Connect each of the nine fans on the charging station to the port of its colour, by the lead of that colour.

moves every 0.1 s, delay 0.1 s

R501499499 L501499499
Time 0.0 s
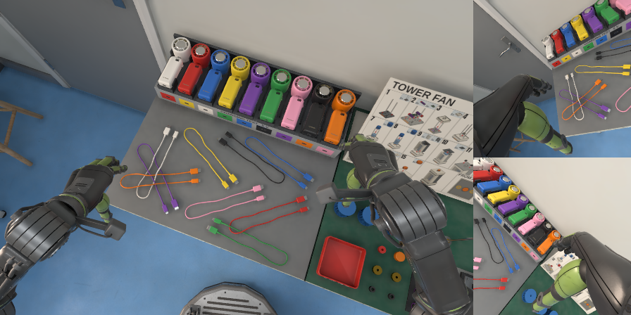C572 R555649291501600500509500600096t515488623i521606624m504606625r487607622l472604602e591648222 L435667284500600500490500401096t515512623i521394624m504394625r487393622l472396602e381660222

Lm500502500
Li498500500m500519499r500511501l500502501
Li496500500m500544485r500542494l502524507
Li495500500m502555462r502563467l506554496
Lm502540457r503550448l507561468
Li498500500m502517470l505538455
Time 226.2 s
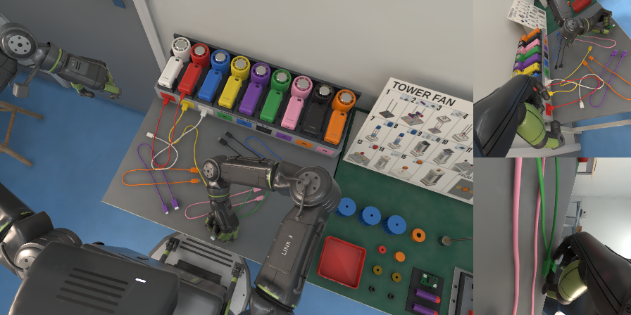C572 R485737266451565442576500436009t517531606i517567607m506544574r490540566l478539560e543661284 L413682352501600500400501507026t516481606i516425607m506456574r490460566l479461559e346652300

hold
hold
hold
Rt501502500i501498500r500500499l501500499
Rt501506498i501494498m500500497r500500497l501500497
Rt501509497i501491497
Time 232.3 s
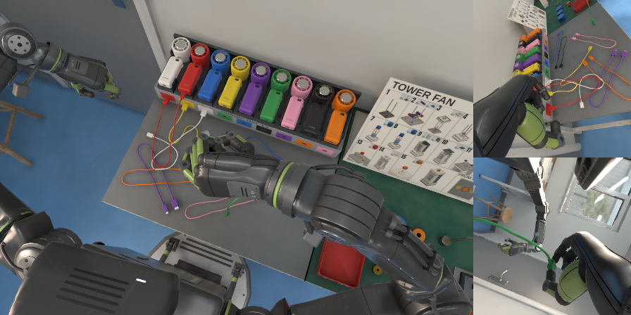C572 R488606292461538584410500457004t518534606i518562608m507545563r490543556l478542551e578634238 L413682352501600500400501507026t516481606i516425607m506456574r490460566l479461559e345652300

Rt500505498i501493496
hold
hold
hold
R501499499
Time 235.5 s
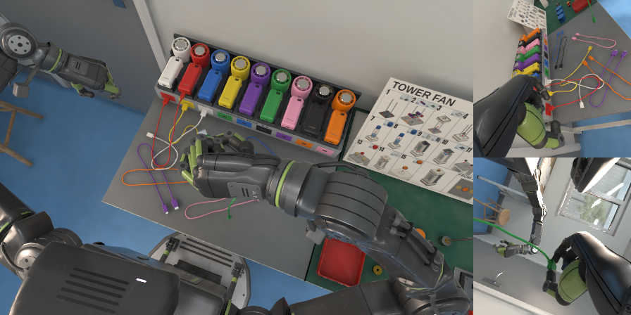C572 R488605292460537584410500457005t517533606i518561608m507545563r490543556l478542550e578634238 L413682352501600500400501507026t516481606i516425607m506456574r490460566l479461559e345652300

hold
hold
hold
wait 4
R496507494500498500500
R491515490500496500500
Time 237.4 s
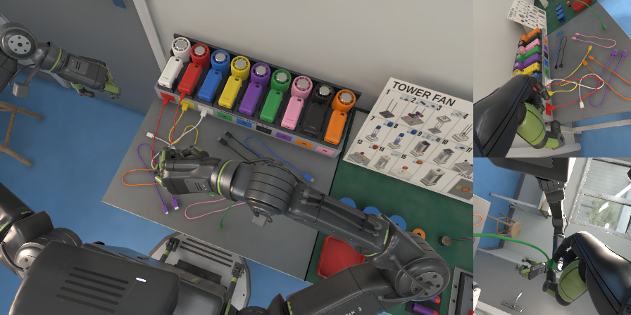C572 R469645302462550577410500456004t518533606i518561608m507545563r490543556l478542550e575639249 L413682352501600500400501507026t516481606i516425607m506456574r490460566l479461559e345652300

R494540528495512498500t501511495i502488494
R497541528496512498500t501513494i502487493e489491511
R500541528496513499500e489491511
R503541527496513499500i503487492
R506542526497513499500
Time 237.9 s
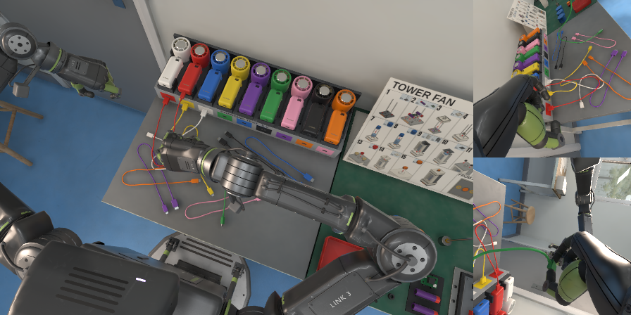C572 R467668318481558579403500477004t518534606i518561608m507545563r490543556l478542550e569636256 L413682352501600500400501507026t516481606i516425607m506456574r490460566l479461559e345652300

R509543526497514500500
R511543524497514500500
R513542523498513500500
R513542522498513500500
R513541521497512501500
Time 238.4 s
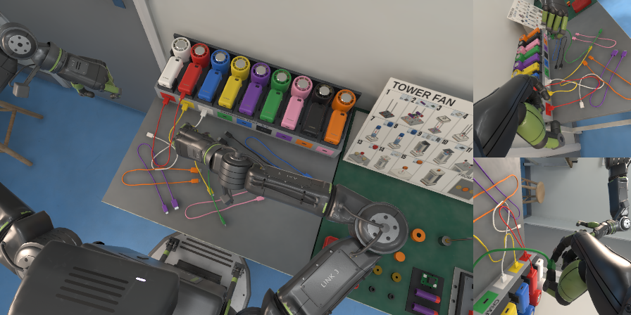C572 R474693331501563578400499502004t518534606i520561608m507545563r490543556l478542550e567652266 L413682352500600500400501507026t516481606i516425607m506456574r490460566l479461559e345652300

R513540519496511501500
R513539518496511502500t501508496i500490494
R514539516496510503500t501507497i500492495
R514538515496509503500t500505498i500494496
R514537514495509503500e496524502
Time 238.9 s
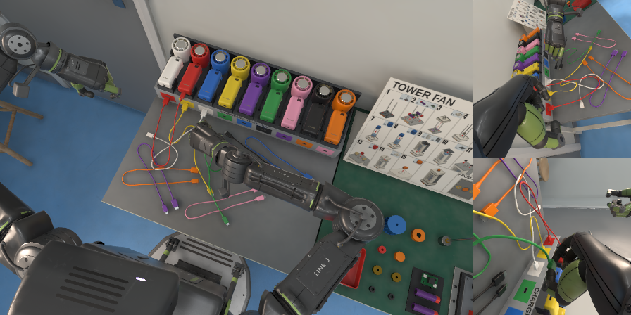C572 R481716342513570570403496522004t518534606i518561608m507545563r490543556l478542550e565670269 L413682352501600500400501507026t516481606i516425607m506456574r490460566l479461559e345652300

R513535513495509504500e496522501
R511529511496507503500
R509521508498505502500
R505511503
hold
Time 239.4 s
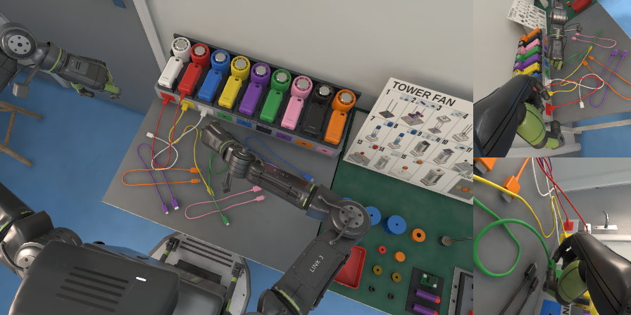C572 R486730347517575564406493533004t518534606i518562607m507545563r490543556l478542550e564679269 L413682352501600500400501507026t516481606i516425607m506456574r490460566l479461559e345652300

R501498499500500500500
hold
hold
R503499510t500506497i501493496
R505498521499500499500t501507497i502492496
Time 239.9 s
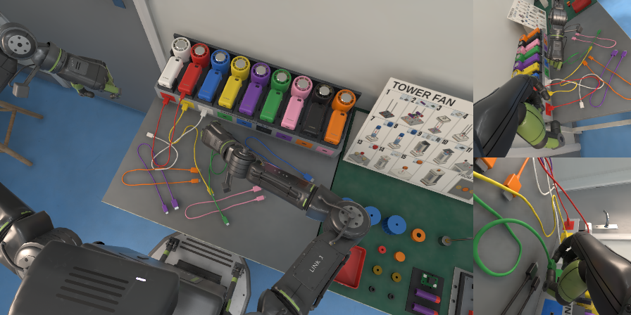C572 R487730349518575564406493533004t517534606i518562607m507545563r490543556l478542550e563678269 L413682352501600500400501507026t516481606i516425607m506456574r490460566l479461559e345652300

R506498524
R506498520
R505498511
hold
hold
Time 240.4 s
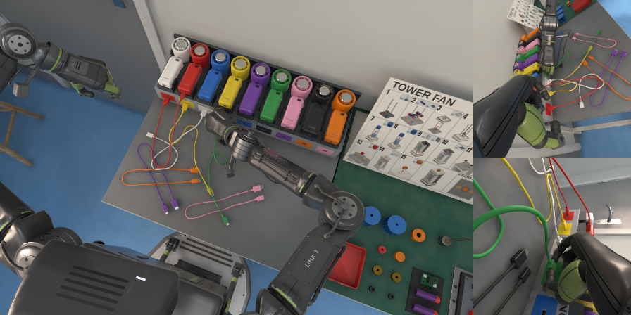C572 R489730358518575563406495534004t518534606i519561608m507545563r490543556l478542550e560674273 L413682352501600500400501507026t516481606i516425607m506456574r490460566l479461559e345652300

hold
R500499499
hold
hold
R499499499
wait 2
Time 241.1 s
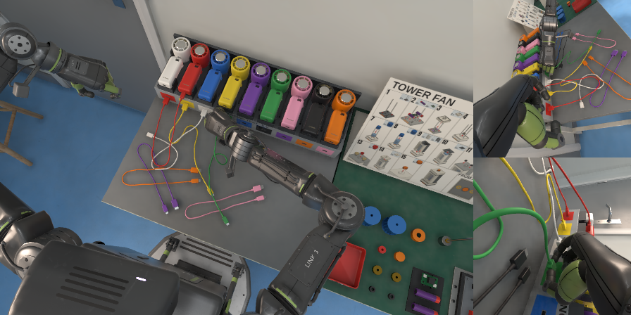C572 R489730358518575563406495533004t518534606i519561608m507545563r490543556l478542550e560674273 L413682352501600500400501507026t516481606i516425607m506456574r490460566l479461559e345652300

hold
R502499499500501500500
R503500500499501500500
R501500500
R500499501
R501499500
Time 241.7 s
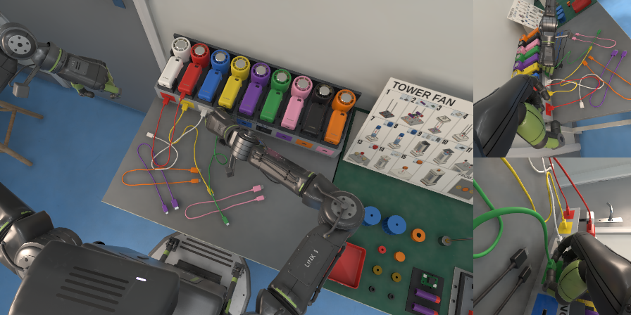C572 R489730358519576562406495534004t518534606i519561608m507545563r490543556l478542550e559674274 L413682352501600500400501507026t516481606i516425607m506456574r490460566l479461559e345652300

R502499500
hold
R500500501501500501500
R501500501502500504500 L501499499
R502500500502500506500t501509496i501490495
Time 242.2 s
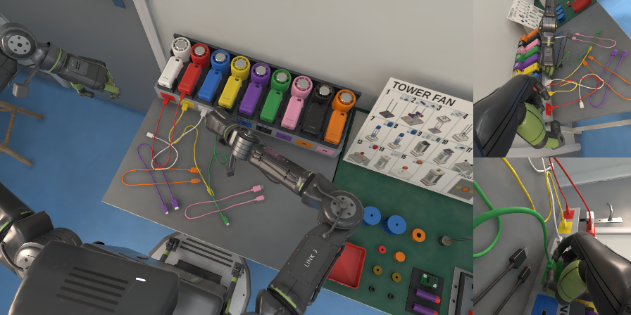C572 R489731359518576563406493534005t518533606i519561607m507545563r490543556l478542550e560676273 L413682352501600500400501507026t516481606i516425607m506456574r490460566l479461559e345652300

R503499500500501501500t501511495i501489494
R503499500498501495500t501513494i501488493
R502499501497500491500t502515493i503486492
R501499501497500492500t501517491i503485491
R501499501499500499500t501517490i502484490
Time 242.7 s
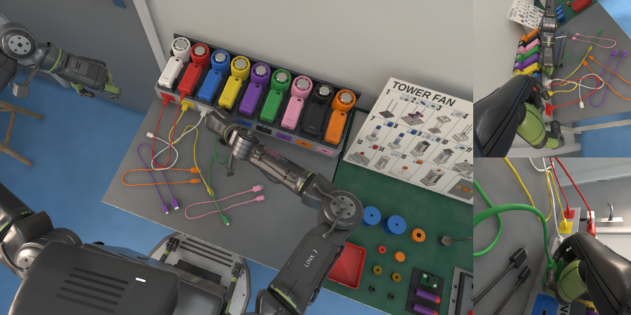C572 R490731359522576562406499534004t518534606i522561607m507545563r490543556l478542550e558672275 L413682352501600500400501507026t516481606i516425607m506456574r490460566l479461559e345652300

R500499501501500505500t502517491i498484490
R502500501502501507500
R504499501502501506500
R505499502501500502500
R504499502499500497500e496490505
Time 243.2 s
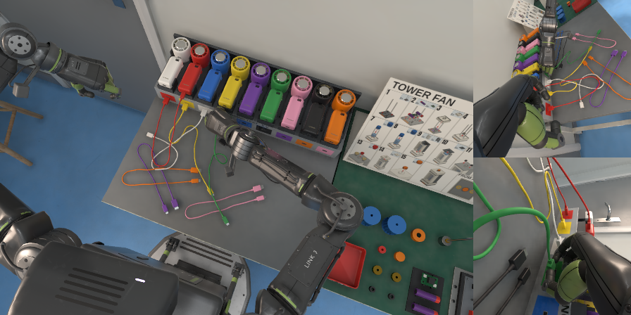C572 R489731359516576563406491534004t519534607i518561607m507545563r490543556l478542550e560676273 L413682352501600500400501507026t516481606i516425607m506456574r490460566l479461559e345652300

R503499502e495489506
Re497496503
hold
hold
R502499499502498495500
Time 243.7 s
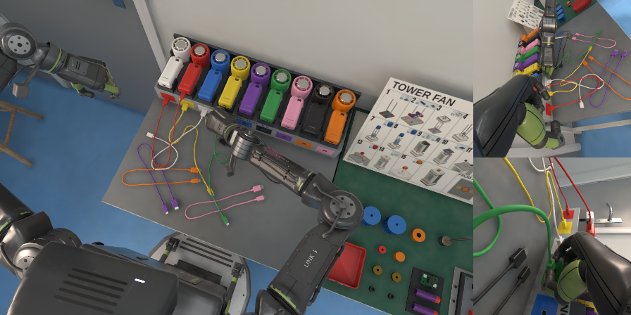C572 R489731359518576563406494534004t520534607i518561607m507545563r490543556l478542550e559674274 L413682352501600500400501507026t516481606i516425607m506456574r490460566l479461559e345652300

R500499497504495491500
R499498497
R499497497501499498500t500514493i503488493
R500497498t499509495i502492495m500501499r500501499
R500498500t498508496i501492496
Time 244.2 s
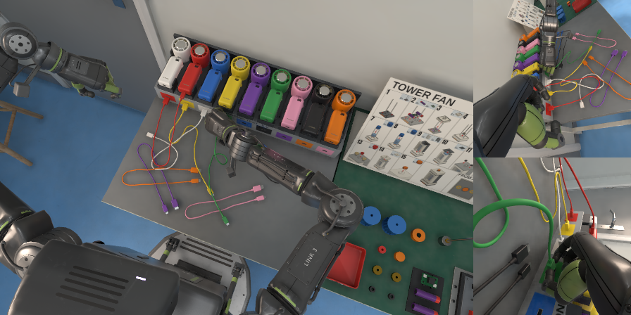C572 R489730358522571567404501529004t519534607i519561608m507545563r490543556l478542550e559672274 L413683352501600500400501507026t516481606i516425607m506456574r490460566l479461559e345652300

R500499501t499508496
Ri501492496
R501499500m500500501r499499500
R502499500t500511495i502490495
R501499501t500509496i501491496
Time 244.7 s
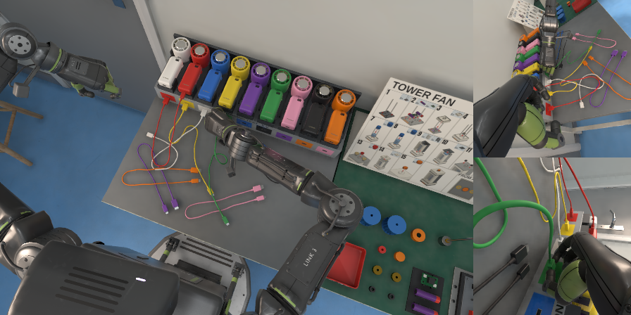C572 R489730359522571567404501530005t518534606i518561608m506546562r490543556l478542550e559672275 L413682352501600500400501507026t516481606i516425607m506456574r490460566l479461559e345652300

R500499501500500501500t501510495i502490495
R501499501501500504500t501512494i503488494
R502499500503500506500t501514492i503487492
R503500500501500501500t500516491i502486491
R502500500498500495500t500517490i501484490
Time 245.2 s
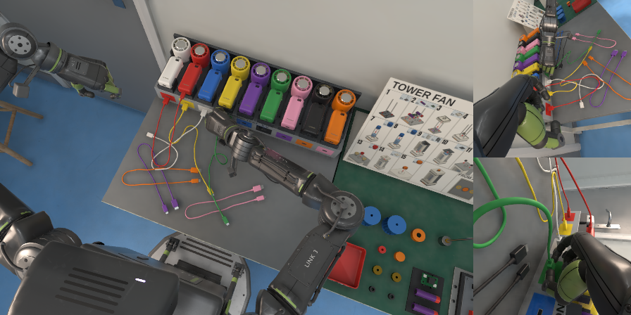C572 R489730359518571568405496530005t519534606i520561608m506546563r489543556l478542550e560674273 L413682352501600500400501507026t516481606i516425607m506456574r490460566l479461559e345652300

R500499501497500491500t501517490
R500499501497500491500
R500499501499500498500
R500500501502500506500
R501500501503500508500
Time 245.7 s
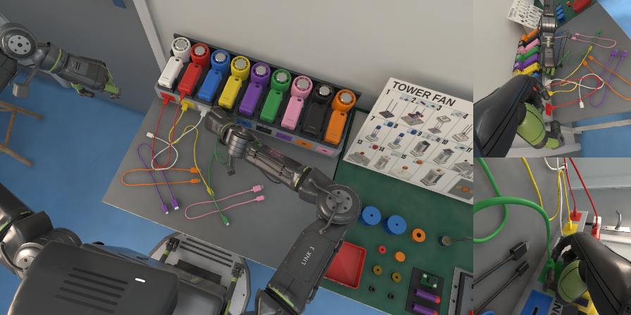C572 R490730359524572566405505529005t517533606i521561607m506546563r489543556l478542550e558671275 L413682352501600500400501507026t516481606i516425607m506456574r490460566l479461559e345652300

R502500500502500506500
R502500501500500501500
R501500501499500497500
R501500501499500497500
Rt503518491
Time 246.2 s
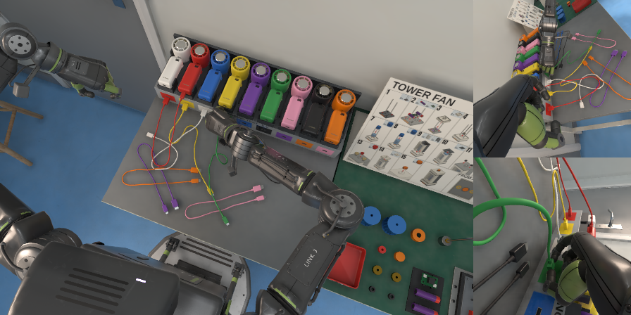C572 R490730359521572567404501529005t517533606i521561607m506546563r489543556l478542550e558672275 L413682352501600500400501507026t516481606i516425607m506456574r490460566l479461559e345652300

hold
hold
R502500499503502505500
R502501498506503509500
R503501498503502503500
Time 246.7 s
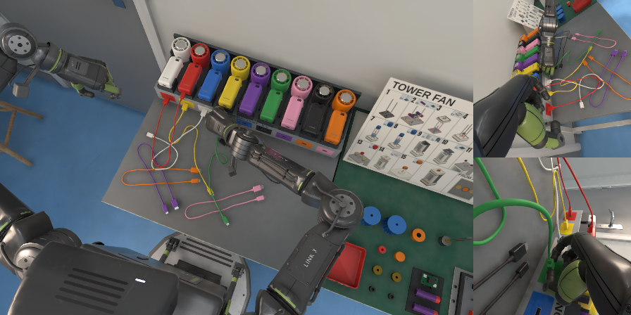C572 R490730359519571568405495531004t517534606i521561607m506546563r489543556l478542550e561677272 L413683352501600500400501507026t516481606i516425607m506456574r490460566l479461559e345652300

R503499499499501495500
R501498500497501491500
R501499501497500491500e489482512
R501499501500500498500
R502499500502500506500t504517490
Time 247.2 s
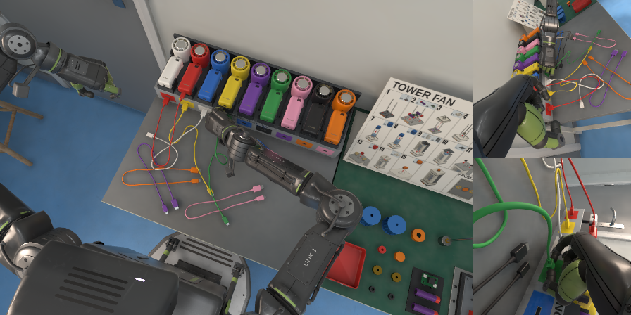C572 R490730359526570567405504532004t518534606i521561608m506546563r489543556l478542550e558673275 L412683352501600500400501507026t516481606i516425607m506456574r490460566l479461559e345652300

R503500500503500509500
R504500500503500508500
R504500500501501502500
R503500501499501495500
R503499501498500495500
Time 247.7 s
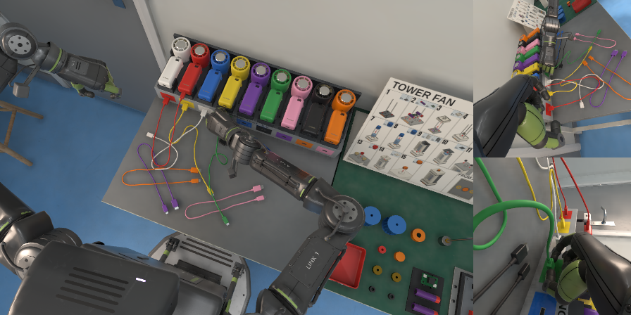C572 R490730359519570569405495532004t518534606i521561608m506546563r489543556l478542550e560676273 L413682352501600500400501507026t516481606i516425607m506456574r490460566l479461559e345652300

R503499501499500498500
R503500501499500497500
R503500502498501495500
R504500502500501499500
R505500503502501503500
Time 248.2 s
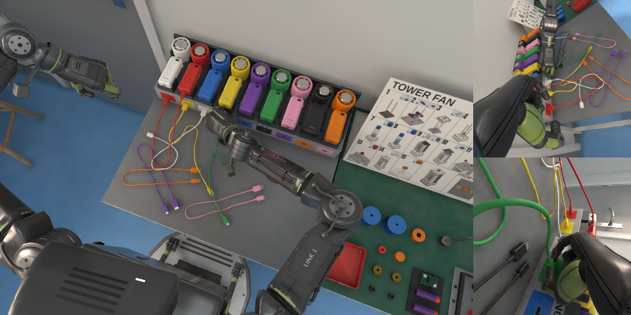C572 R490730360524570567405502532004t520534606i521561608m506546563r489543556l478542550e559674274 L413682352501600500400501507026t516481606i516425607m506456574r490460566l479461559e345652300

R505501503501500503500
hold
hold
hold
R502500500498502496500
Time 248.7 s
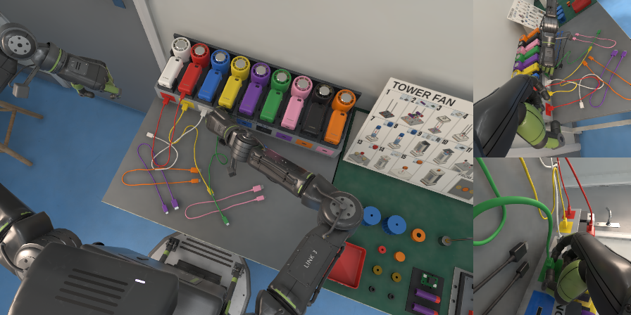C572 R490730360521570568405498531004t520534606i521561608m506546563r489543556l478542550e559675274 L413682352501600500400501507026t516481606i516425607m506456574r490460566l479461559e346652300

R501499498497502494500
R501500498499501500500
R503500498502501507500
R503500498503500511500
R503500499503500510500
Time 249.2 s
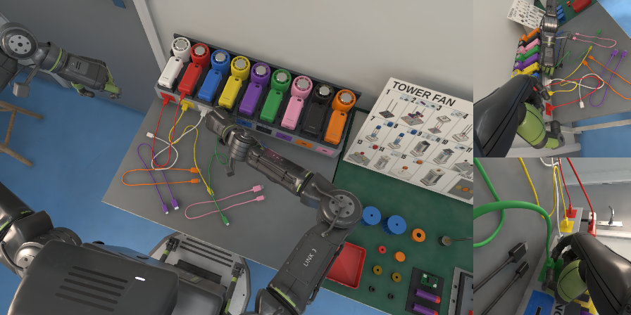C572 R490730360521570568406496533004t519534606i521561608m506546563r489543556l478542550e560677272 L413683352501600500400501507026t516481606i516425607m506456574r490460566l479461559e345652300

R501500500501501502500
R500499500498500494500e493485509
R500498500496500490500
R501498500496500490500
R503499500499500498500
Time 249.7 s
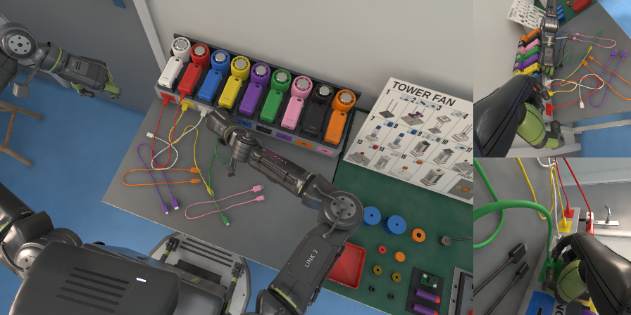C572 R490730360524571567406501533004t520534606i521561608m506546563r489543556l478542550e558672275 L413682352501600500400501507026t516481606i516425607m506456574r490460566l479461559e345652300

R504499500502500506500
R504499500502501506500
R503500501
R503500502499500498500
R503500502498500496500
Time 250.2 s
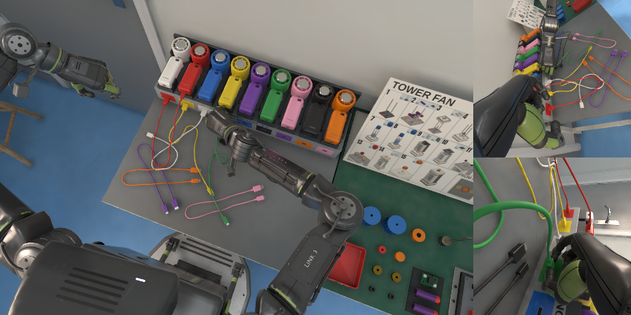C572 R490730360521571567406497533004t520534606i521561608m506546563r489543556l478542550e559674274 L413682352501600500400501507026t516481606i516425607m506456574r490460566l479461559e345652300

R504500503500501499500
R505500503501501503500
hold
hold
R505500503
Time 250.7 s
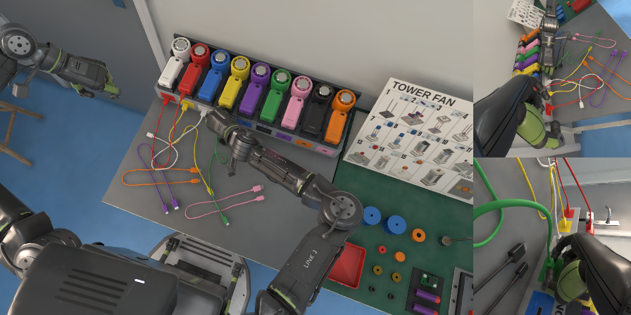C572 R490730360521571567405497533004t520534606i521561608m506546563r489543556l478542550e559674274 L413682352501600500400501507026t516481606i516425607m506456574r490460566l479461559e346652300

hold
Rt503520488i501481487l501500501
R506501504t504525484i502477483
R507501504
R508501505500501499500t503526483
R509501507499501498500
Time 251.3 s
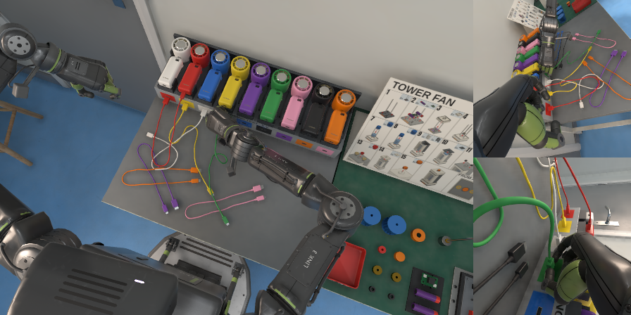C572 R490730360521570568405497532004t520534606i519562608m506546563r489543556l478542550e559674274 L412682352501600500400501507026t516481606i516425607m506456574r490460566l479461559e345652300

R510501508500501501500
R511502509501502503500t501525483i504476483
R512503509499502501500
R512502509498502498500
R511502508
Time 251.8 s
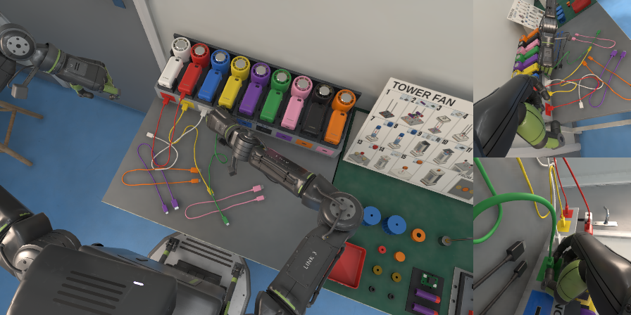C572 R490729361520570568405497531004t521534606i519562608m506546563r489543556l478542550e559673274 L412682351501600500400501507026t516481606i516425607m506456574r490460566l479461559e345652300

R509502508499502501500
hold
hold
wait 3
R509503508
R509504508498502499500
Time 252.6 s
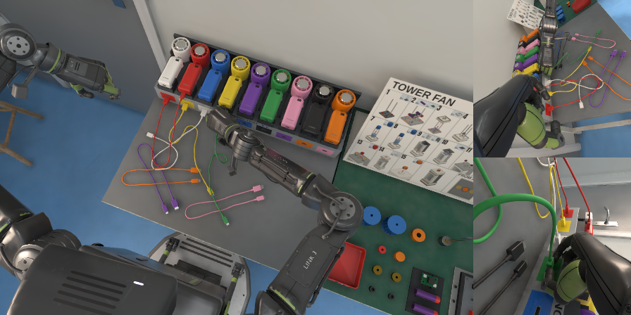C572 R490729361520570569405496531004t521534606i519562608m506546563r489543556l478542551e559674274 L412682351501600500400501507026t516481606i516425607m506456574r490460566l479461559e346652300

R509504508498502498500
R509504508499502501500
R510504508500502504500
hold
R510503508499502499500
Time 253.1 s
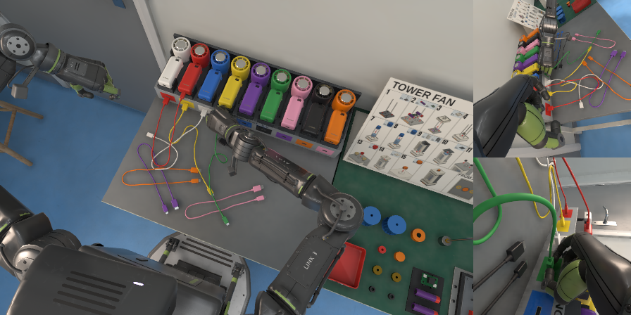C572 R490729361519570569405494532004t521534606i519562608m506546563r489543556l478542551e560675273 L412682351501600500400501507026t516481606i516425607m506456574r490460566l479461559e345652300

hold
hold
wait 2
R505501504
R502499500t500518489i503482489
R501499499t500507497i501493497
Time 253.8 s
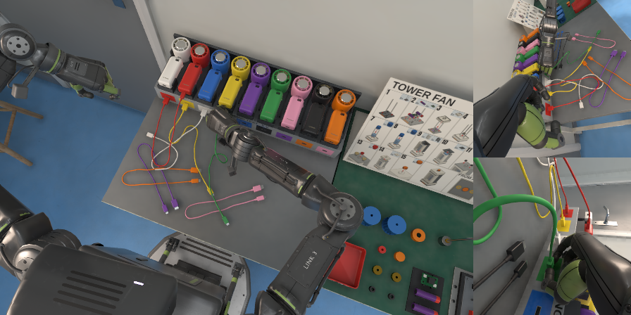C572 R490729361521570568405496532004t521534606i519562608m506546563r489543556l478542551e559675274 L412682352501600500400501507026t516481606i516425607m506456574r490460566l479461559e346652300

Rt500499500i500501500
Rt501497500i501503500
R502499500499500500500t501494500i500505500
Rt499492501i499505499m500499505r500498505l501498503
R501499500t497495500m500498507r501498505l500498504
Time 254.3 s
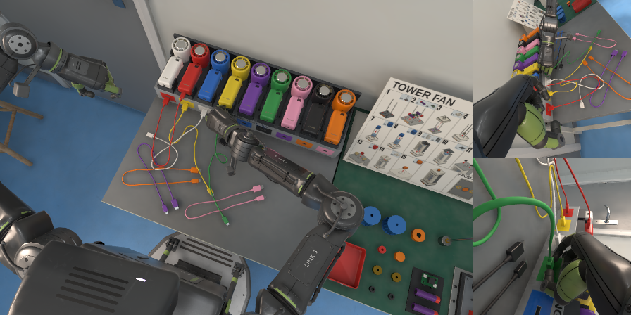C572 R490729360521571568406497533010t521530606i519566608m506546563r489543556l478542551e559674274 L413682352501600500400501507026t516481606i516425607m506456574r490460566l479461559e345652300

Ri499501500m500498507r501498509l501498506
Rt498500500m500500506r501499508
R500499500m500500504r500500508l501500502
R500500498m500500503r500501506l500500502
R498501494500501499500r500502505l500500503
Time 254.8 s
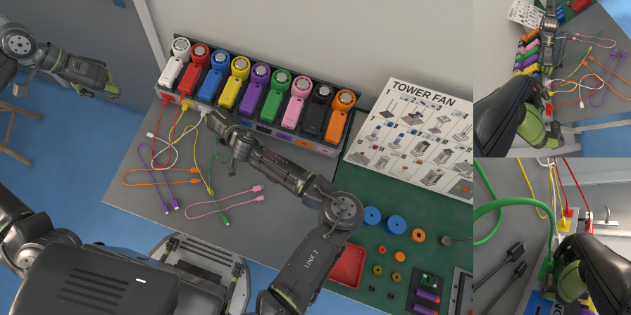C572 R490729360521570568406497533014t518527606i518568608m506544573r490539567l479539557e560675273 L413682352501600500400501507026t516481606i516425607m506456574r490460566l479461559e345652300

R496503490
R495503487500501498500r500500499
R496502487500502498500r500499496
R497501491
hold
